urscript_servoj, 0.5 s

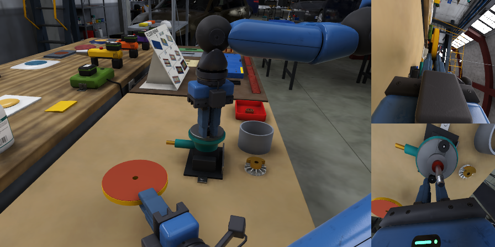R joints -26 17 78 0 -95 -107, 496 -15 121, 0 0 -100, -74 -67 0, 17. L joints 29 9 39 107 -72 -45, 523 230 95, 80 -59 0, 0 0 100, 10. Torso joints 845. Base. Camera 336 523 416, 34 -83 -44, -92 -39 1
servoj([-0.4493, 0.2989, 1.3614, 0.0019, -1.6597, -1.8611]) # right
rq_move(208) # right
servoj([0.5084, 0.1524, 0.6794, 1.8700, -1.2614, -0.7859]) # left
rq_move(227) # left
set_torso([0.845])
set_base([0.000, 0.000, 0.0000])

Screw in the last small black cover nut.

servoj([-0.4443, 0.3314, 1.3129, 0.0021, -1.6447, -0.7726]) # right
rq_move(182) # right
servoj([0.5083, 0.1527, 0.6782, 1.8723, -1.2635, -0.7876]) # left
rq_move(255) # left
set_base([0.000, 0.000, -0.0001])
